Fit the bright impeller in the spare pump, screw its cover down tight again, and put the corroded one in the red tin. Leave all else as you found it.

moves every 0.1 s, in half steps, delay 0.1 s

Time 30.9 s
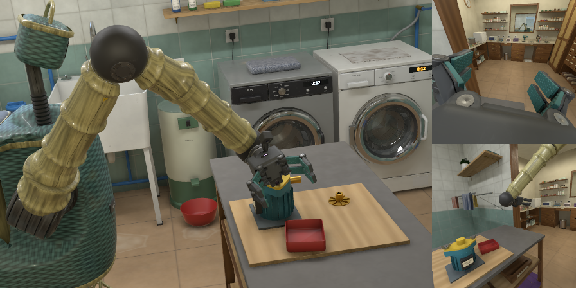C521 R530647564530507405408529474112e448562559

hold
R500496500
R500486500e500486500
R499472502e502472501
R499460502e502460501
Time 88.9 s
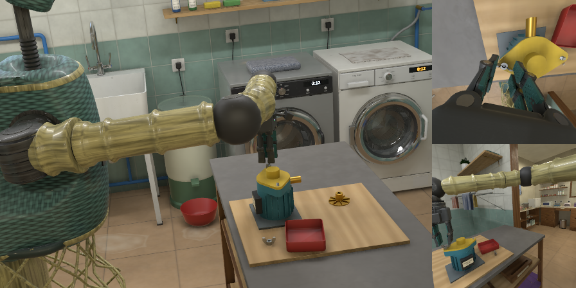C521 R528683701500600500454500411032e505611585

R499504502500600500500
R499510502500600500500e499494502
R500516500500588500500e500500500
R500520500500566500500e501508503
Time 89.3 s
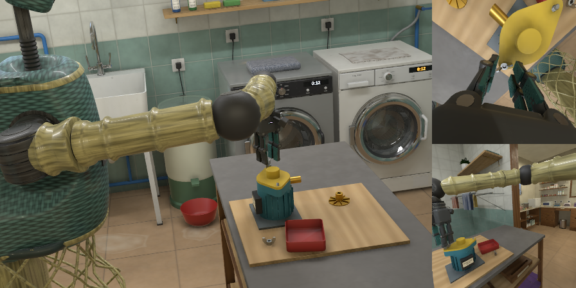C521 R528684701500600500406500466032e504609585

R498516499500540500500e501506503
R497508501
hold
hold
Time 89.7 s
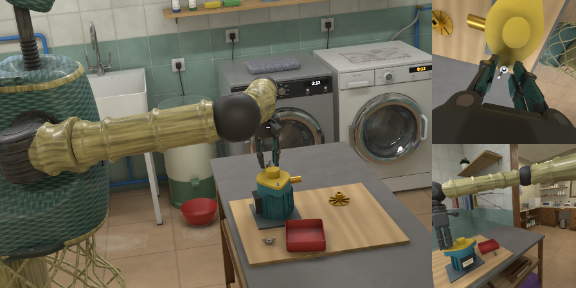C521 R528687701500600500401500490032e505610586

R500500500500500500468
R500500500500496500500
R500500500500486500500
R500498500500452500500
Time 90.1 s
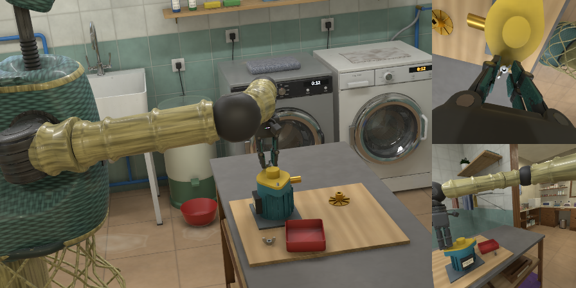C521 R528687701500600500401500487004e505610586

R500498500500418500500
R500498500500400500500e501516496
R500498500500398500500
R502498501500398500500
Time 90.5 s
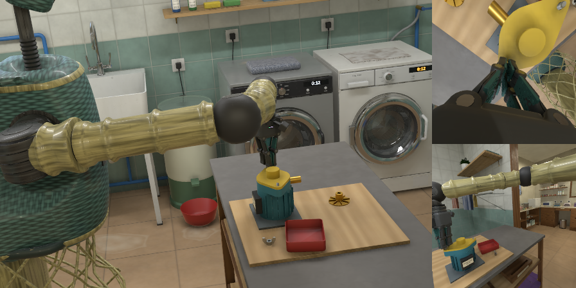C521 R528687701500600500425500433003e505612585

R502498501502398501500
R502498501502398501500e501510498
R502498501500398500500
R502498501500398500500e501512498
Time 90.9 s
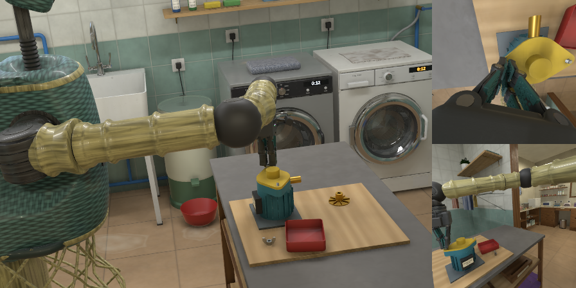C521 R528687701500600500492500400003e505614585

R502498501500398500500
R502498501502398501500
R502498501502398501500e501510498
R502498501500398500500
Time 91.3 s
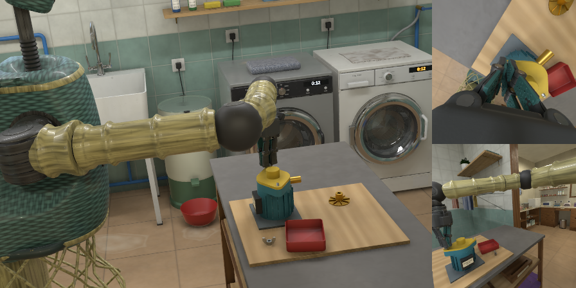C521 R528687701500600500563500422003e505616584

R501498503500398500500
R501498503500398500500e501510503
R501498503500398500500
R501498503500398500500
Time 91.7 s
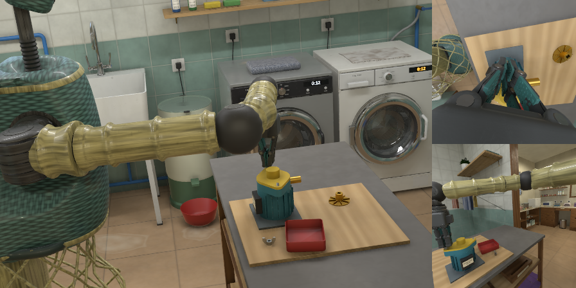C521 R528687701500600500599500487003e505618585

R499498502501398498500
R499498502501398498500e501512498
R499498502500398500500
R499498502500398500500
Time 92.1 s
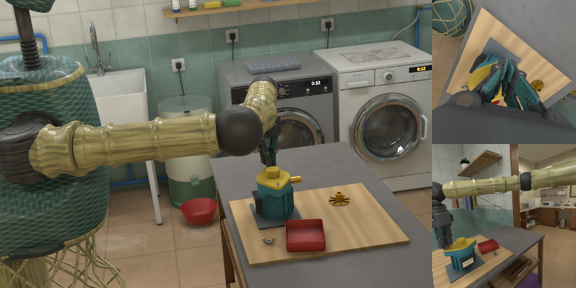C521 R528687701500600500581500559003e505619584

R499498502500398500500
R499498502500398500500e500506500
R499498502500398500500
R500498500500398500500
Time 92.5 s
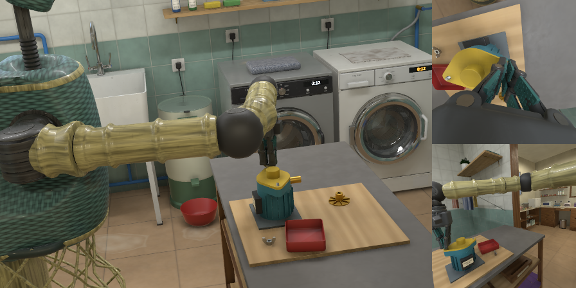C521 R528687701500600500518500598003e505620584

R500498500500398500500
R500498500500398500500e501512498
R500498500500398500500
R500498500500398500500
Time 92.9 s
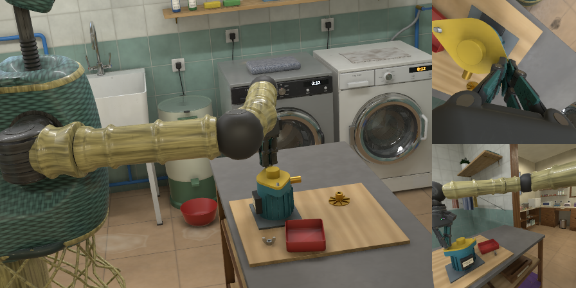C521 R528687701500600500445500584003e505621584

R500498500500398500500
R500498500500418500500
R500498500500456500500
hold
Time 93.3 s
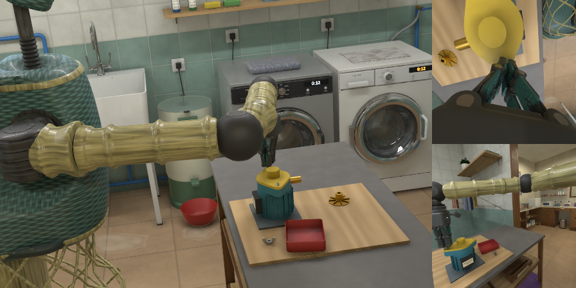C521 R528687701500600500406500534003e505621584

hold
R500498500500500500526
R500496500500506500500e500506500
R500486500500534500500
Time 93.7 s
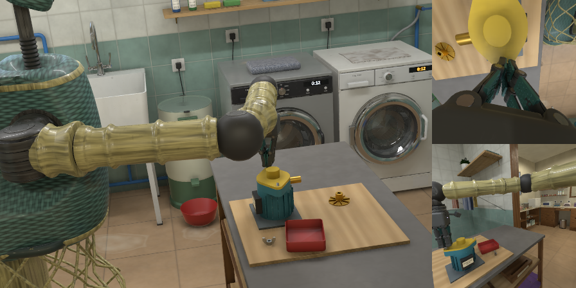C521 R528687701500600500405500532009e505621584

R500482500500564500500
R499480502500586500500
R497486501500598500500e500490500
R500492500500600500500e500498500
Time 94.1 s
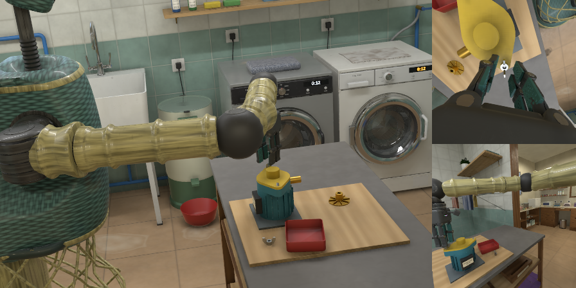C521 R528683701500600500433500574032e505618584

R501498498499602502500
R500500500499602502500
R499498502500602500500
R497500501500602500500
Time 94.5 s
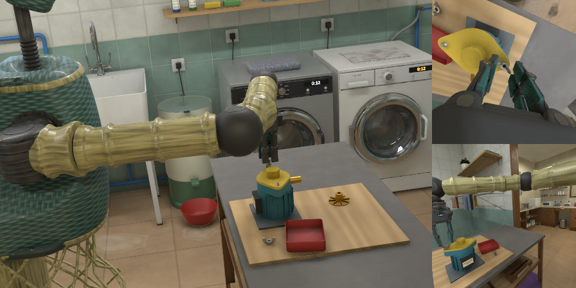C521 R528683701500600500502500600032e505617584

R500498500500600500500e500498500
R500498500500600500500
R500500500500602500500
R500500500500602500500
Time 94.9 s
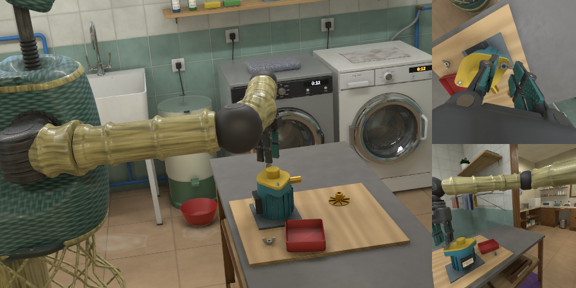C521 R528683701500600500570500571032e505615584

R500500500500602500500e499492502
R500500500500602500500
R500500500500602500500
R499498502500600500500e500496500
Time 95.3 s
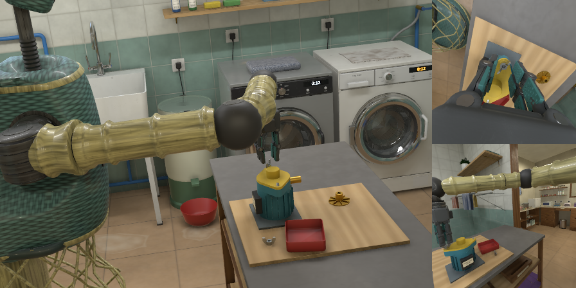C521 R528683701500600500600500503032e505613585

R497498501500600500500
R500500500499602502500
R500500500500602500500
R500500500500600500500
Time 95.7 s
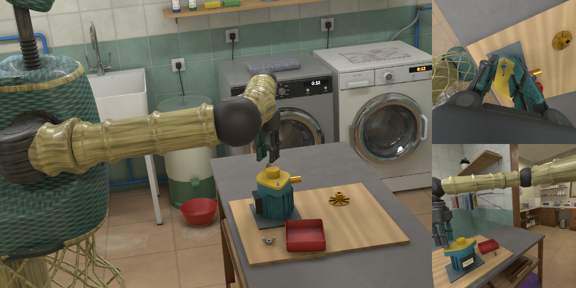C521 R528683701500600500575500433032e505611585

R498500499500600500500e499494497
R500500500500602500500
R500500500500602500500
R499498502500602500500
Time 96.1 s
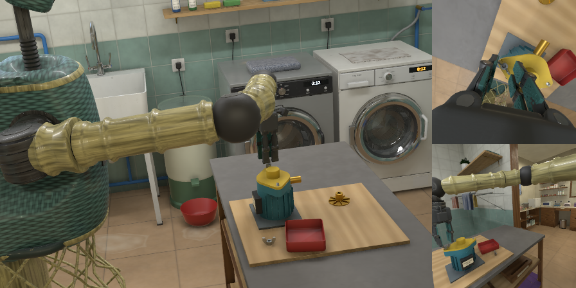C521 R528683701500600500509500400032e504608585

R497498501500600500500
R500498500500602500500e499488504
R500500500500602500500
R500506500499602502500
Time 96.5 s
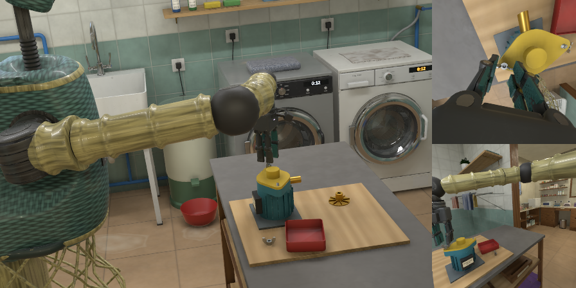C521 R528683701500600500438500422032e504605586

R499508502499602502500
R499514502500588500500e499496502
R499520502500564500500e501506503
R498520499500538500500
